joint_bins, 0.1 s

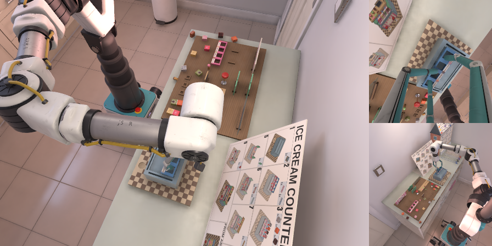R joints 109 56 -105 71 -82 100 10, 575 -403 954, -16 -4 -99, -99 -5 16, 66, tips 0 17 189, 44 24 199, -44 24 199. Torso joints 298. Base. Camera 695 -618 1615, -22 43 -88, 92 39 -4

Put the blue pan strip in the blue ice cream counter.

128 128 128 128 128 128 128 73 128 128 128 128 128 128 128 128 128 128 128 128 128
